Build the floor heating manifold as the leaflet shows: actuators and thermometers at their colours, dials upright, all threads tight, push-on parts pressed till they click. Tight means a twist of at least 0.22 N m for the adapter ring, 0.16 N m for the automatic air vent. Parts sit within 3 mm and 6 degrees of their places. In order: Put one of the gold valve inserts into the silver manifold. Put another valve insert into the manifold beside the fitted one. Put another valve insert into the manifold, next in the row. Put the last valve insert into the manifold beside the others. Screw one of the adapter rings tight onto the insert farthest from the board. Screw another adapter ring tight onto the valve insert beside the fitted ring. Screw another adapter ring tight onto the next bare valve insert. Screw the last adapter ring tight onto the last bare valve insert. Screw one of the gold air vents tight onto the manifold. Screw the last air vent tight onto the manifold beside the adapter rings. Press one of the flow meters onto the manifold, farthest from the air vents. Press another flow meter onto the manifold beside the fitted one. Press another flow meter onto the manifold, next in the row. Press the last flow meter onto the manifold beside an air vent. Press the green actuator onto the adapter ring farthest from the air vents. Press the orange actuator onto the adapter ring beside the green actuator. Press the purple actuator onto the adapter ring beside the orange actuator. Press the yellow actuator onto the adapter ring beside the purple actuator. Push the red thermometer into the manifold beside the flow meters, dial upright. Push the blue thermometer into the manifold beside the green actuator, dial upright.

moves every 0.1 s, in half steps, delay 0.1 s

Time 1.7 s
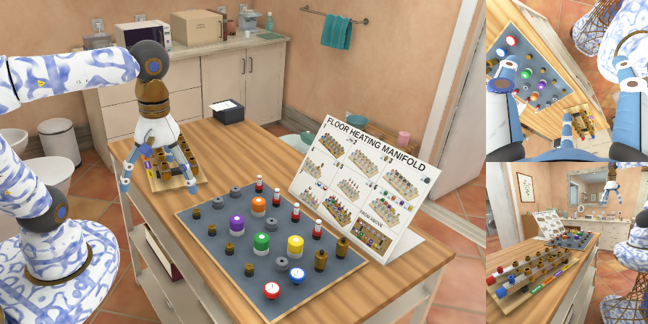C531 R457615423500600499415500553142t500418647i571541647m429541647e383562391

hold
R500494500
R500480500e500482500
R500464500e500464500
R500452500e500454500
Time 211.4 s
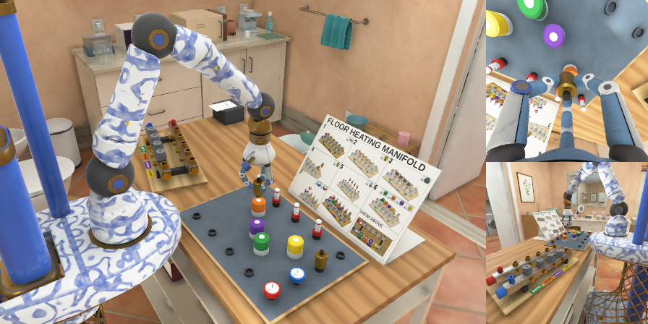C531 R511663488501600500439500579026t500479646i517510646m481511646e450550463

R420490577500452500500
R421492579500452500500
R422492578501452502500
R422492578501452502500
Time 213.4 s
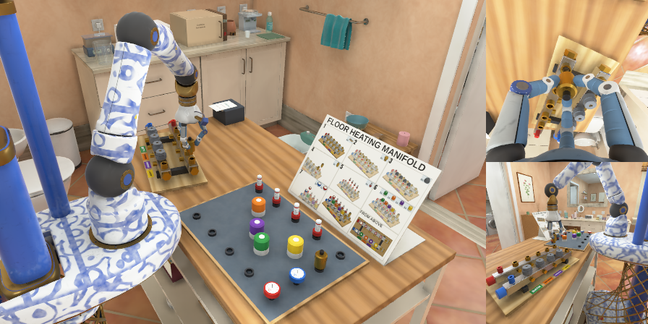C531 R455662547500600500403500478026t500479646i517510647m481511646e438554482

R504526500
R504530500
R502524499
R499518498
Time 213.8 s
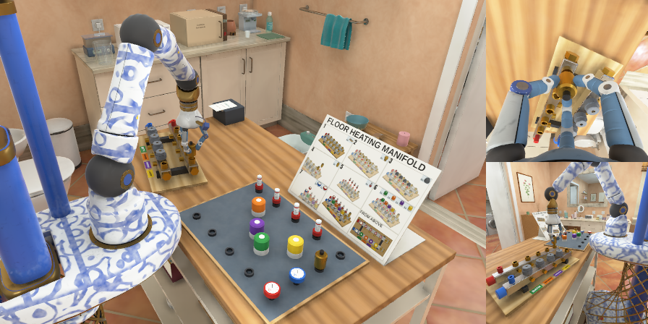C531 R456667547500600500403500478026t500479646i517510646m481511646e439555484

R500516500
hold
R500504500
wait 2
R500504500498544501500
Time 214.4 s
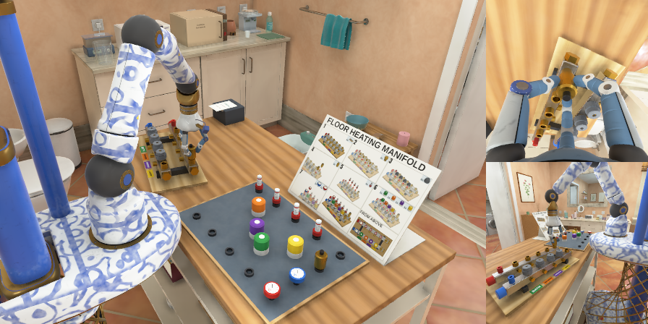C531 R456669547500600500403500478026t500479646i517510646m481511646e439556486

R500504500498588501500
R498504501498606501500i483493491m515489492
R498504501498608501500e470500511
R498504501498610501500
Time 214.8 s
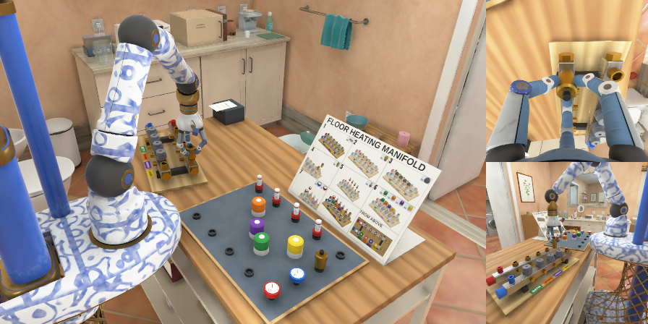C531 R456669547500600500404500527026t500479646i518510646m481511646e437556487

R498504501497610499500
R500504500497610499500
R500504500498608501500
R498504501500610500500
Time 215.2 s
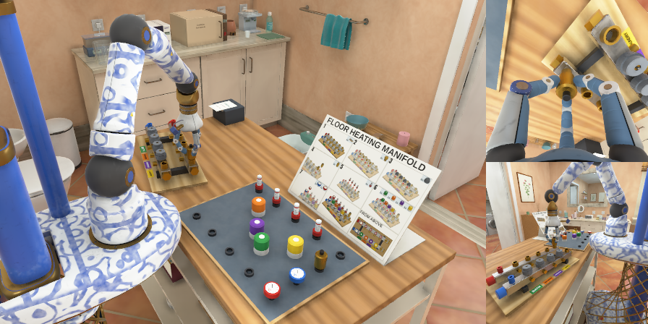C531 R455669547500600499452501588026t500479646i517510646m481511646e431556489

R498504501498610501500
R498506501498610501500
R500506500498610501500e469508514
R500506500498608501500
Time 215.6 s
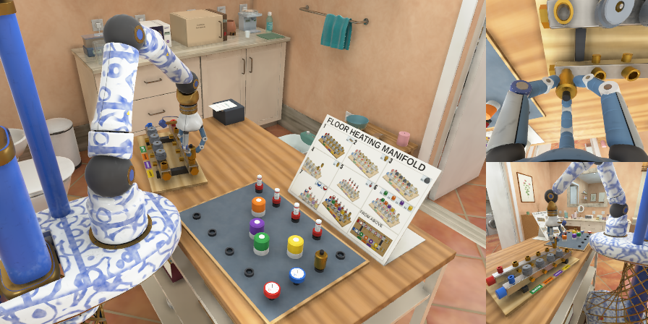C531 R455669548500600500530500596026t500479646i517510646m481510646e427557490

R498506501498608501500
R500506500498610501500
R500506500498610501500
R500506500498610501500
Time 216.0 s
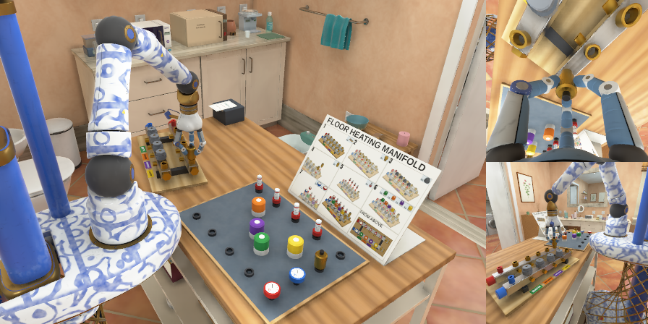C531 R456669548500600500584500554026t500479646i517510646m481511646e421558493

R500506500498610501500e466514517
R500506500497610499500
R498506501497608499500i484493493m516491492
R500508500500608500500
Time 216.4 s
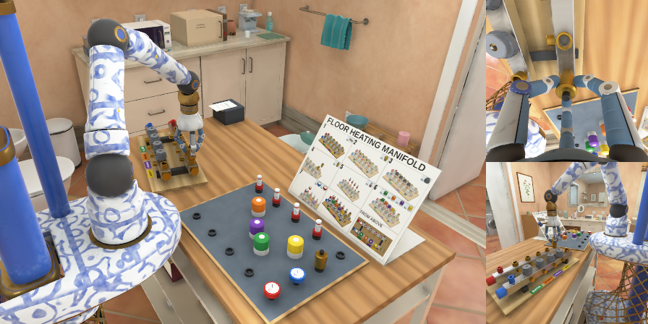C531 R456669548500600499595500468026t500479646i517510646m481510646e414560496

R500508500500610500500
R500508500498610501500
R500508500498610501500e463526520
R500508500497608499500
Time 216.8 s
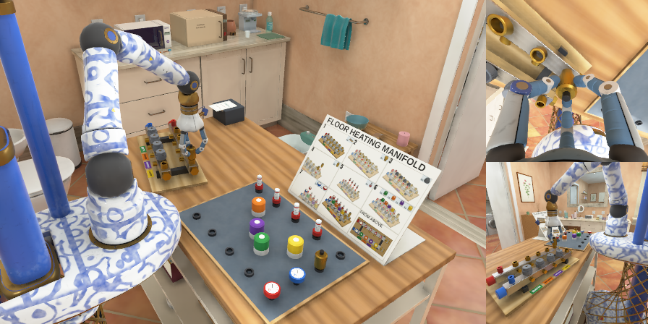C531 R456669548500600500543500410026t500479645i517510646m481511646e408563498

R500508500497602499500
R500508500498566501500
hold
hold
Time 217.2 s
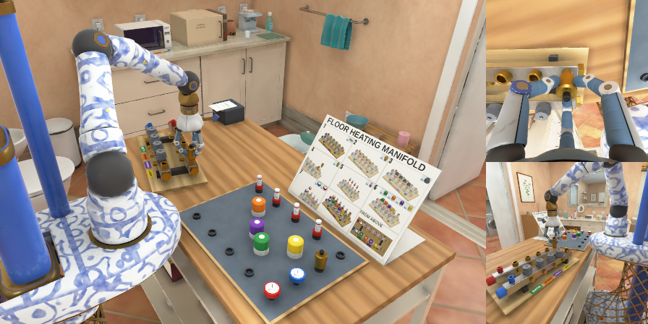C531 R456669548500600500478500402026t500479645i517510646m481511646e402568501

hold
Rt500506498i492496497m508495497
Rt500499500i499500500m501500500
Ri501500500m499500500
Rt500498500i501501500m499501500
Rt500498500i502501500m499501500
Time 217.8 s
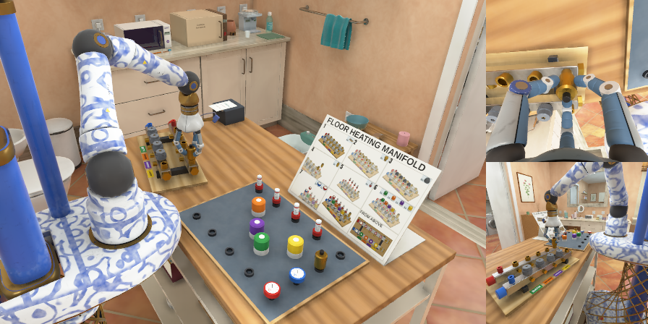C531 R456670548500600499477499403029t500478646i518511646m480512646e402568501

Rt500497500i502501500m498501500
Rt500495500i506503500m496502500
Rt500496501
hold
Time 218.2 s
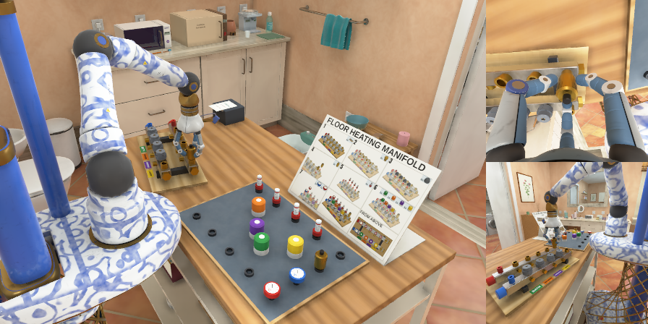C531 R456670548500600499477499403037t500473646i522513646m477514646e402568502

hold
Rt500499500
hold
R500498500500478500500
R500498500502436499500
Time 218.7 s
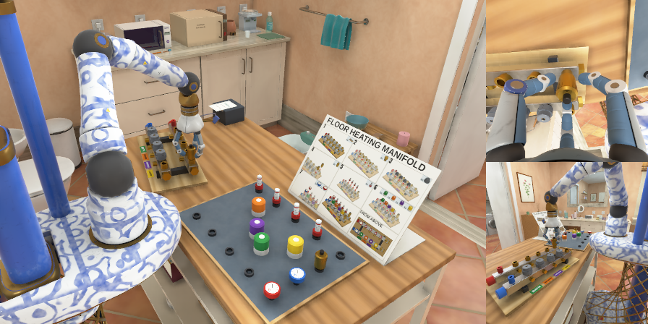C531 R456670548500600499479499402042t500471646i525515646m475515646e402568502

R500498500502406499500
R498498501502396499500
R500498500502396499500
R500498500501396502500
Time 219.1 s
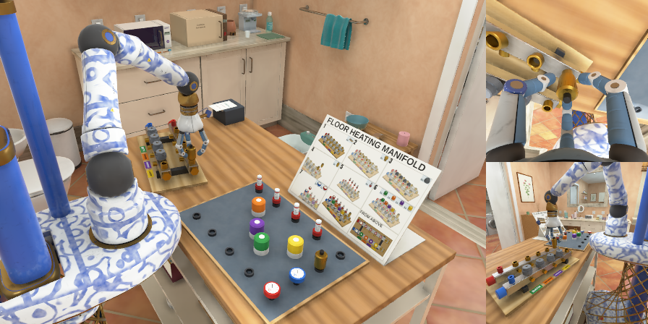C531 R456670548500600500544500410042t500471646i525515646m475515646e407564499

R499498498501396502500e526488488
R498498501502396499500
R498500501502396499500
R500498500503398501500
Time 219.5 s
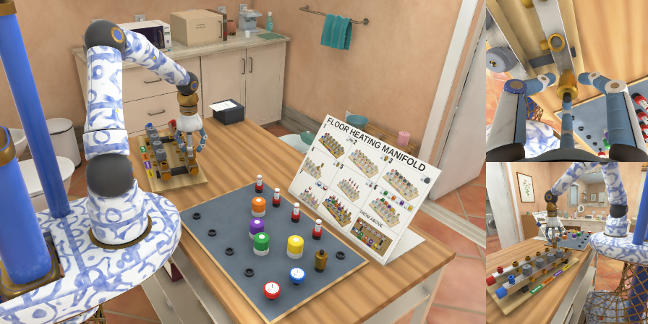C531 R455670548501600500594499467042t500471646i525515646m475515646e413561496

R502498499501398502500
R499498498500396500500
R499500498502396499500
R499498498503396501500
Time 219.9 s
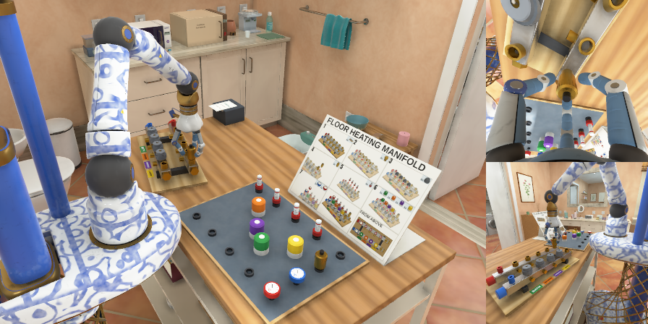C531 R455670548500600499591500542042t500471646i525515646m475515646e420559493

R500498500500396500500
R500498500500396500500
R500498500502396499500e519496493
R501498497502396499500
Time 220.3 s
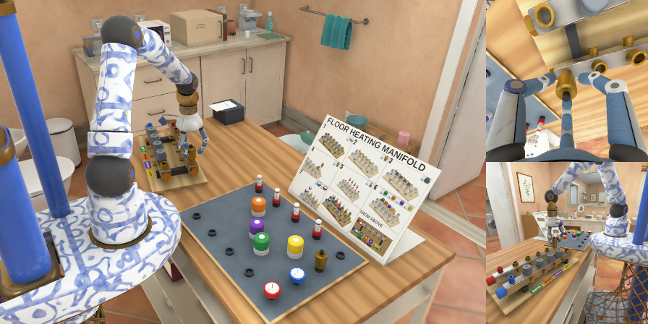C531 R455670548500600500536500593042t500471646i525515646m475515646e425557491

R500500500500398500500
R500500500500396500500
R500500500500396500500t500504500i496498500m504498500
R500498500502396499500
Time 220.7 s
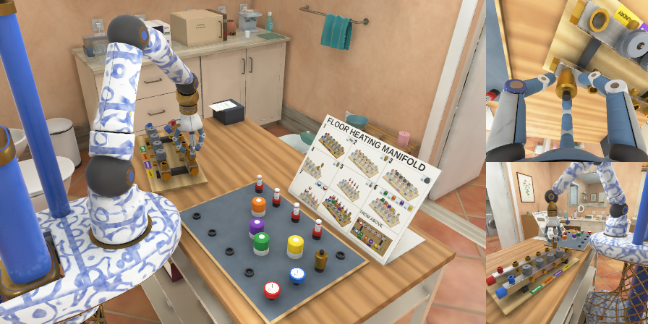C531 R455670548500600500461500592042t500471646i525515646m475515646e430556489

R500498500502420499500t500504500i496498500m504498500
R502500499500460500500t500504500i496497500m504498500
Rt500504500i496497500m504498500
Rt500504500i496497500m504497500
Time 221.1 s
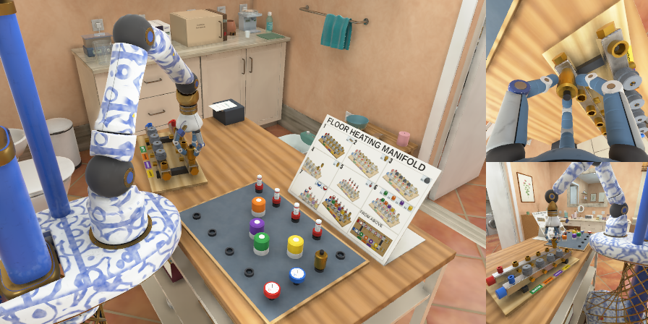C531 R456670548500600500424500564031t500477646i520512647m480512646e434556488

Rt500499500i501500500m504497500
Rt500503499i496498498m503498498
R500502500500524500500t500508497i490494495m509494495
R499502498500564500500t500510496i487493494m511494494
R499500498500594500500e474502510
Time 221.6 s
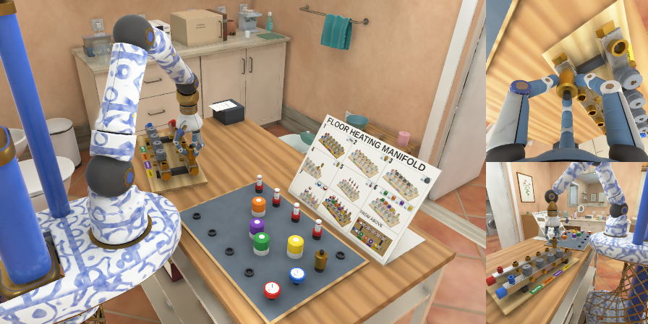C531 R456670548500600500428500569028t500478647i519511646m482511646e433556488

R500500500499604503500t500509496m511493494
R500500500499606503500t500510496i486492494m512491494
R500500500498606501500t500512495i485492493m514491493
R497500499499604498500i484491492
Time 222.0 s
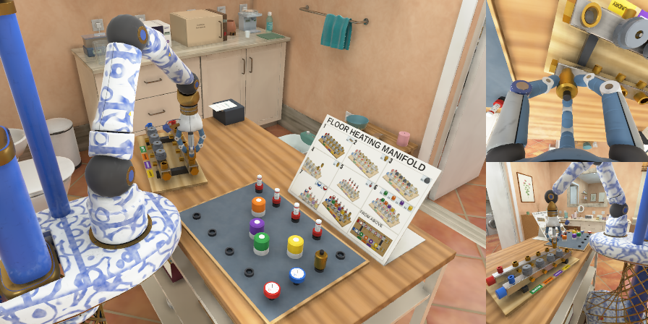C531 R456670548500600500493500600026t500478646i518510646m482511646e429556490

R499502498500604500500
R500502500500606500500m515490492e472506511
R500502500498606501500
R498502501498604501500
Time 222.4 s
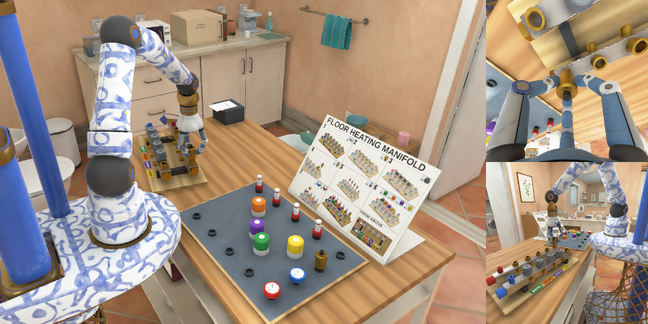C531 R456670548500600500565500576026t500479646i518510646m482511646e423557492

R499502498498604501500
R499502498500606500500e468510512
R498502501500606500500
R498502501498606501500
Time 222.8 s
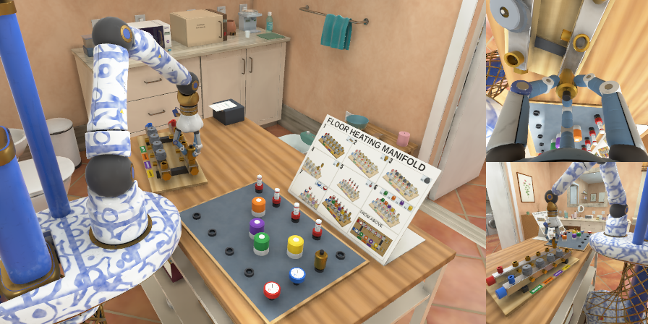C531 R456670548500600500600500509026t500479646i518510646m482511646e418559494

R498502501498604501500
R498504501498604501500
R500504500498604501500e465518515
R500504500498606501500
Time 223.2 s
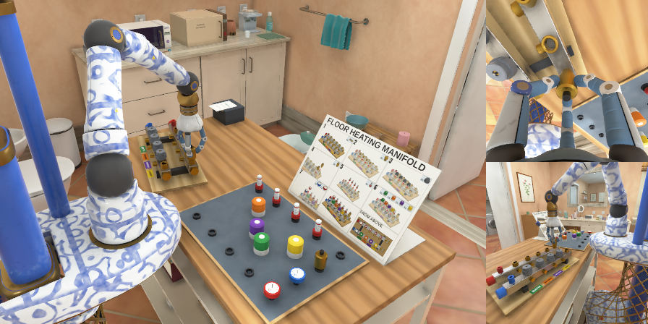C531 R456670548500600500577500436026t500479646i518510646m482511646e412561496

R498504501498606501500
R500504500498606501500
R500504500497604499500
R500504500497604499500e464528518
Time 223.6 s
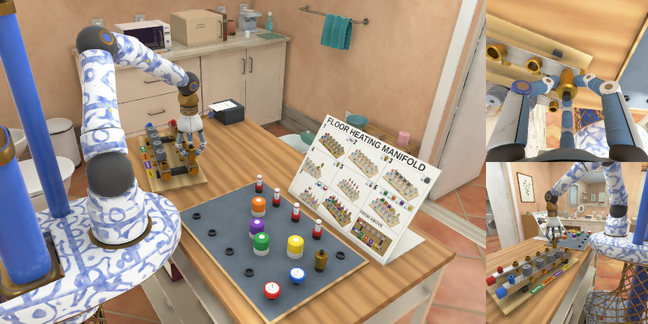C531 R456670548500600500510500400026t500479646i518510646m482511646e405565499

R500504500498606501500
R500506500500582500500
R500504500500540500500
R500504500
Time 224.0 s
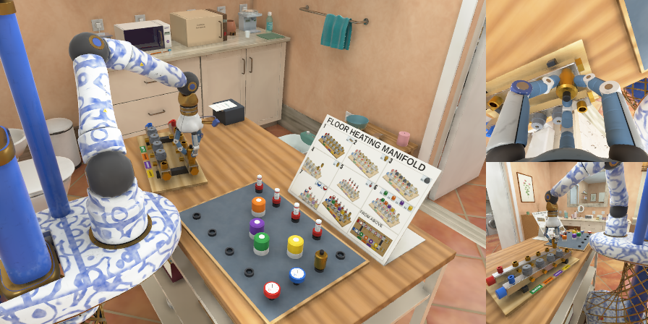C531 R456670548500600500442501418026t500479646i518510646m482511646e398570502

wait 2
Rt500506498i492496497m507495497
Rt500501500i499500500m501500500
Rt500499500i501500500m499500500
Rt500498500i501501500m499501500
Rt500498500i501501500m498501500
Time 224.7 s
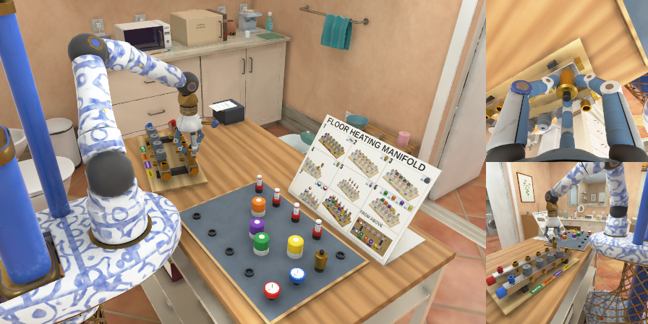C531 R455670548500600501438501421029t500478647i519511646m481512646e398571502

Rt500497500i502501500m498501500
Rt500495500i505503500m495502500
hold
hold
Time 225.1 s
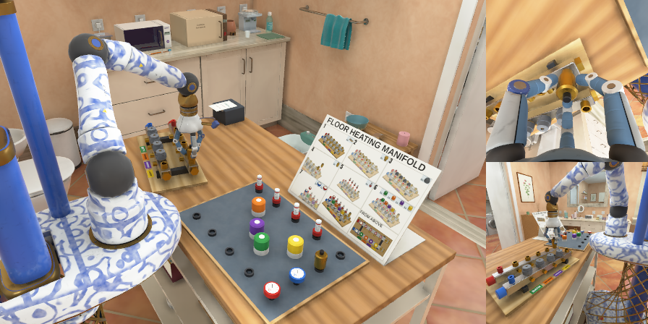C531 R455670548500600500439500421035t500474647i522513646m479513646e398571503

hold
hold
R500498500
R500498500500478500500
R500498500500436500500
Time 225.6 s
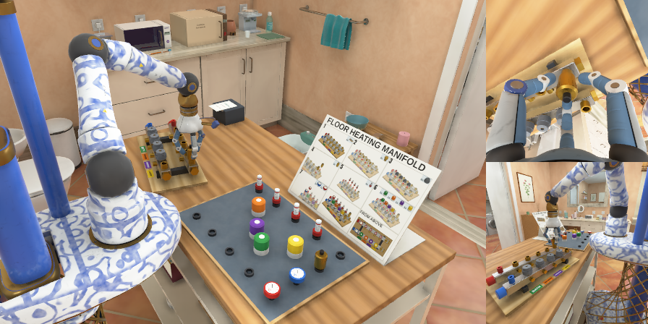C531 R455670548500600500439500421041t500471647i525515646m475514646e398571503

R500498500502408499500
R500498500502398499500e527478486
R500498500502394499500
R500498500500394500500
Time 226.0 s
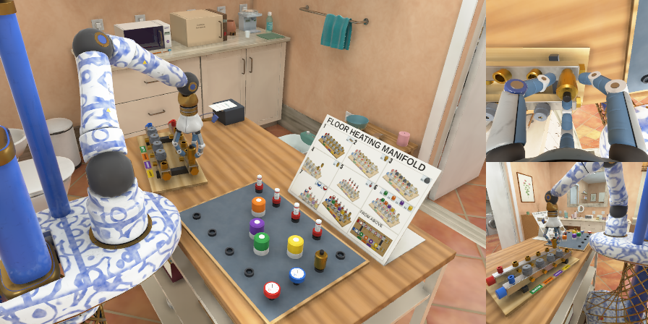C531 R456670548500600500493500400041t500471647i525515646m475514646e403567500

R500498500502396499500
R500500500502396499500
R500498500502396499500
R500498500500396500500
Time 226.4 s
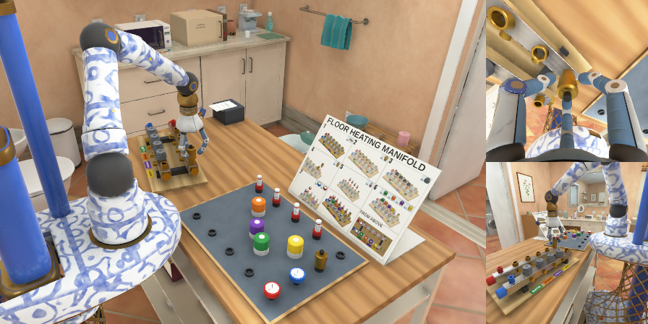C531 R455670548501600500565500424041t500471647i525515646m475514646e410562497

R499498498500396500500e526490490
R500498500503396501500
R500500500503396501500
R502500499500396500500
